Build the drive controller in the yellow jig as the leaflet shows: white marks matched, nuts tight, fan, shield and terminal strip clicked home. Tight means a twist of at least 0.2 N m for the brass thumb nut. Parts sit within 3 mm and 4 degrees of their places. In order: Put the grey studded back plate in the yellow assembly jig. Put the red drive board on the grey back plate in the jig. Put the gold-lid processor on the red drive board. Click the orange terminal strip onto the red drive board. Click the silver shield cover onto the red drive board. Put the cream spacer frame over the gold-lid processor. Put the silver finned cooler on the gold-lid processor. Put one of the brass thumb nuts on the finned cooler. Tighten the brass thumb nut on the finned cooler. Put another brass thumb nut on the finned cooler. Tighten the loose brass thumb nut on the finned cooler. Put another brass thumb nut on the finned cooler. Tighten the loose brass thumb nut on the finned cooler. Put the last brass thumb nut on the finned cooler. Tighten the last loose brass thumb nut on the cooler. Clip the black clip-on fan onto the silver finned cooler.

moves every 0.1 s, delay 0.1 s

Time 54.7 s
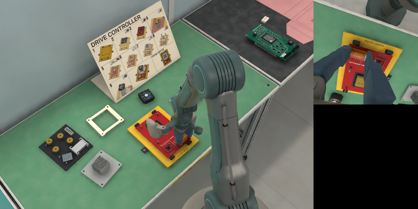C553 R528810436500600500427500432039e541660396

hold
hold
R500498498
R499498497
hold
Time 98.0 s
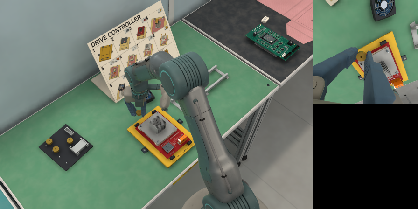C553 R494803468504600500600496502023e526673408

R536498509501487499500
R524498506501491499500
R515498503500494499500
R507498501
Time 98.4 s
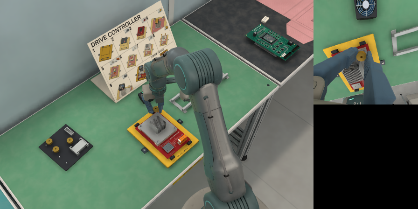C553 R508803472504600501598496519023e531672409

hold
hold
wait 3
R499499498
hold
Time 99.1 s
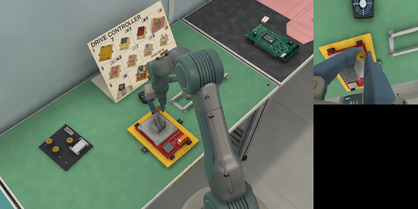C553 R509803472505600500598495521023e532672409

R499499498
hold
hold
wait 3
R499504499
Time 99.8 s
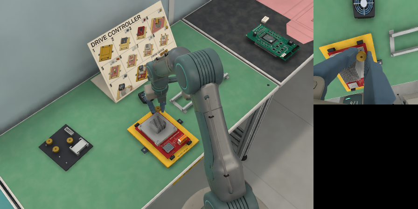C553 R509803472505600500598495521023e531672409

R498508499501500501500
R499508499
R500504499
R500503499
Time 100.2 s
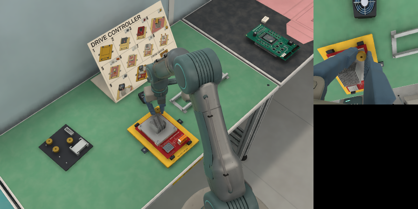C553 R508807472504600501598496521023e531673410

R500504499
hold
hold
R500499499
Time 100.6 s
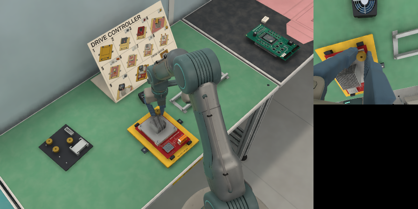C553 R508808472504600501598496521022e530674411

hold
R500499499500502500500
R500499498500514500500
R500499496500528500500
R499499495500541500500
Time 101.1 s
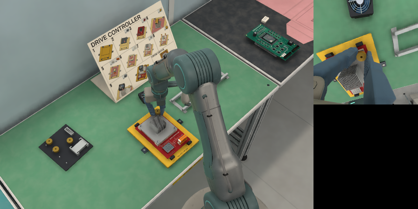C553 R508808472504600500600496500022e530674411

R499499494500550501500
R498499494500553501500
R497499495499554501500
R496499496499555501500
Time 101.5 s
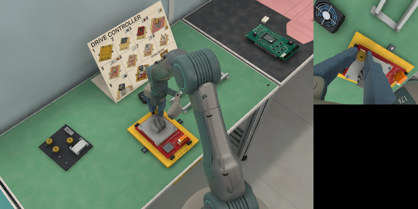C553 R507808470504600497571496430022e530674411

R495499496500555501500
R495499498500554501500
R495499499500554502500
R495499500500555502500
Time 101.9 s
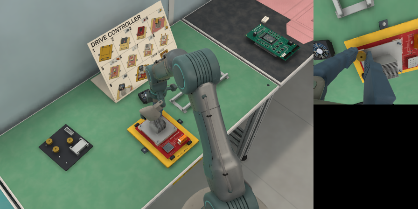C553 R505808469500600496497496400022e530674411

R495499501500555501500
R495499502500554501500
R496499502500554501500
R497499503500555501500
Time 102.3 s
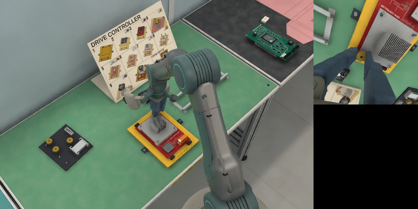C553 R503808470497600497425496434022e530674411

R498499504501555501500
R499499504501554501500
R500499504500554501500
R501499504500554501500
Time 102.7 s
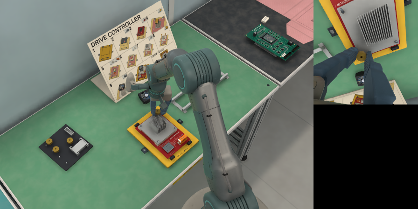C553 R502808472496600500401496510022e530674411

R502499503500553501500
R502499502501546500500
R502499501501535500500
R501499500500519500500
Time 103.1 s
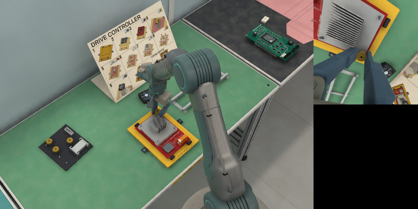C553 R503808474497600503429496570022e530674411

R500499499500507500500
hold
hold
R499498499500500500510
R499498499500496500509
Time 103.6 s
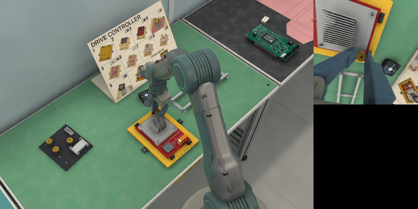C553 R503808474497600503433496575022e530674411

R497497498501475500500
R496497495501453501500
R496498493501442501500
R498499492500441501500
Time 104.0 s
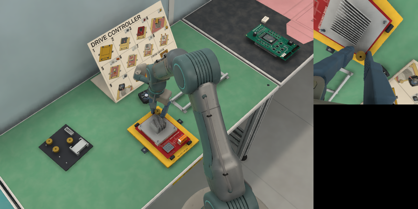C553 R502808472495600502403495525032e530674411

R500499492500441500500
R502498492500441500500
R503498492499441501500
R504498493499441501500
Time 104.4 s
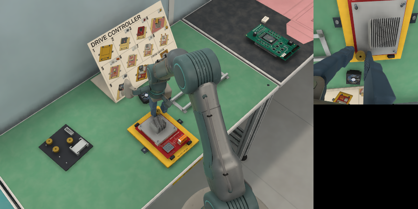C553 R502808469495600497419494441032e531674411

R506499494499440500500
R507499495499440500500
R507499496499441500500
R508499498499441499500
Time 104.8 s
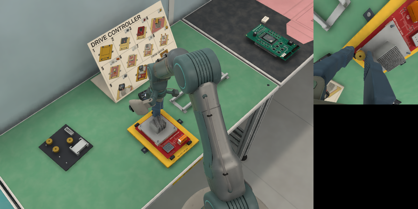C553 R505808468499600492496492400032e531674412

R508498500499441498500
R507498502500441499500
R506498504500441499500
R506498505500441498500
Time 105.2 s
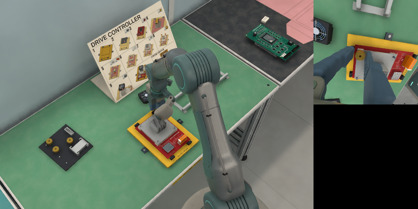C553 R508807469506600494575492434031e530674412

R504499506500441498500
R502499506500445498469
R499498503501466498500
R498498500501492499500
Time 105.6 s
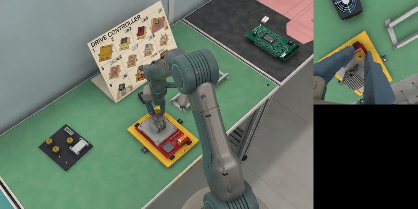C553 R509807472510599500599490502030e529674411

R498499496500523500500
R498499494500548501500
R497499493500558501500
R496499493500560501500
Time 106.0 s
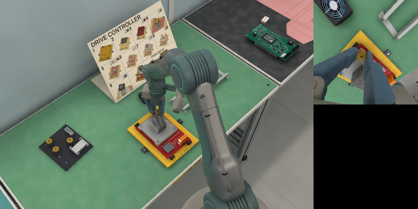C553 R508807470509599495585490448022e529675412

R495499494500560501500
R494499496500559501500
R493499497500559501500
R493499498500559501500
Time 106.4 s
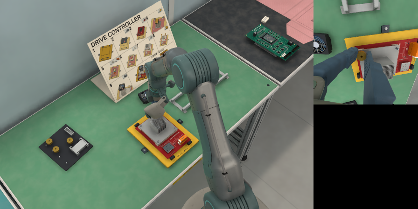C553 R506807468502599490512489401022e530676413

R493499500500559502500
R494499501501559502500
R494499503501559501500
R495499504500559501500
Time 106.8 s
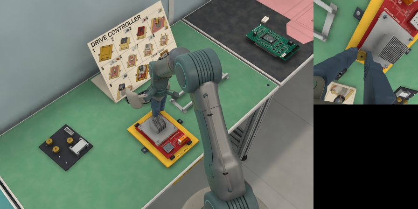C553 R503807469493599492431490429022e532675412

R497499505500559501500
R498499505500559501500
R499499505500559501500
R500499505500558501500
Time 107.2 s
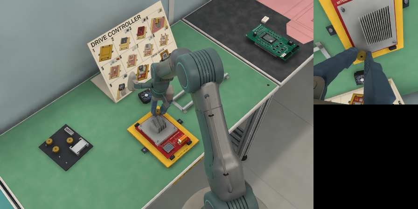C553 R502808472490599501401490509022e532673411

R502499505500558501500
R503499504500555501510
R501499503501535500509
R499499502501510500500
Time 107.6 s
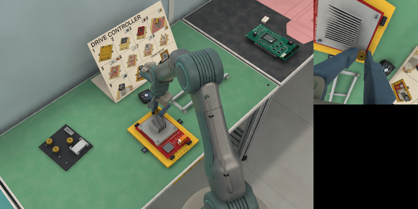C553 R503808474493599508432490573030e531672410

R497499499500481500500
R496498495500457500500
R496498492501444500500
R497498491500441500500
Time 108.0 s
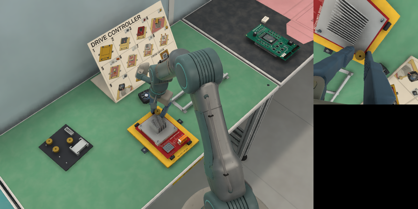C553 R501808473490599504405490530031e532673411

R500499490500441500500
R502499490500441500500
R503499491500440500500
R504499493500440499500
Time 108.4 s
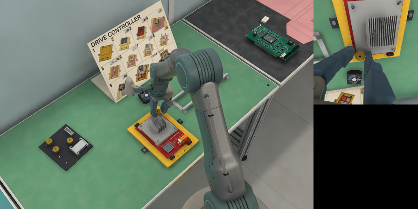C553 R502807469491599495417490445031e532674412

R506499494500441499500
R507499494499441499500
R508499496499441499500
R508499498500441499500
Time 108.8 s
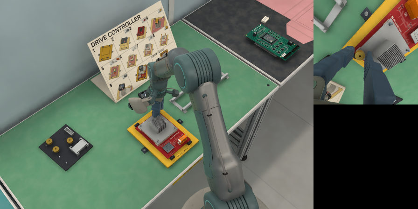C553 R505808468499599490491490401031e530675412

R508498500500441500500
R508498502500441499500
R507499504501441499500
R505499504501441499500
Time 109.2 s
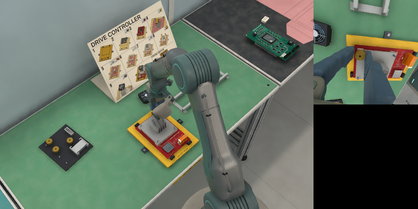C553 R508808469507600493572490431031e529675412

R504498506500441499500
R503498507500443499500
R502499505501461499500
hold
